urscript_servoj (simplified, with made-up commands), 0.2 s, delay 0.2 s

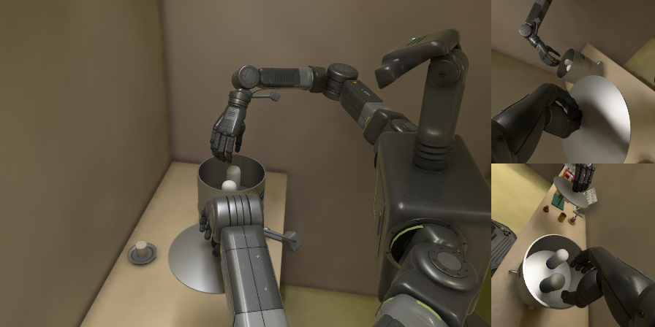R joints 113 64 -99 94 126 -70 -54, 481 -272 280, 1 0 -100, 19 98 0, 52, tips 15 13 124, 21 80 126, 4 80 125, -12 81 122, -27 82 109. L joints 104 63 -81 128 99 -54 -24, 406 127 308, 33 -5 -94, -8 99 -8, 18, tips 13 -31 124, 21 -64 125, 4 -66 125, -12 -60 122, -28 -63 110. Torso joints 210. Base. Camera 255 658 854, 17 -83 -54, -97 -22 4
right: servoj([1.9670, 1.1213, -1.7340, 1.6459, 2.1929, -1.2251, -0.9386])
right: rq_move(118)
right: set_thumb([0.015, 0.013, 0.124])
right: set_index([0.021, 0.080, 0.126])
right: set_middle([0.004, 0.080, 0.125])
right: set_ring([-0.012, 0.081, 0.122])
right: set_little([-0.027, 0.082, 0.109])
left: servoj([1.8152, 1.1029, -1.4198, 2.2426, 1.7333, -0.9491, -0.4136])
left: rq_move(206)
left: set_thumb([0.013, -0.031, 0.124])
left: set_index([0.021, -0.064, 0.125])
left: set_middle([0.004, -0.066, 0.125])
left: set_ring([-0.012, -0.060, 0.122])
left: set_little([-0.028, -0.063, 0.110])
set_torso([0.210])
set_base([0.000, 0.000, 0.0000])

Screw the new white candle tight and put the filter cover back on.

right: servoj([2.0947, 1.2496, -1.7242, 1.7462, 2.0631, -1.1710, -0.6644])
left: servoj([1.8441, 0.7549, -1.4672, 2.0814, 1.6898, -0.9004, -0.3736])
left: rq_move(246)
left: set_thumb([0.014, -0.042, 0.121])
left: set_index([0.021, -0.054, 0.123])
left: set_middle([0.004, -0.065, 0.125])
set_torso([0.208])
set_base([0.000, 0.000, 0.0001])
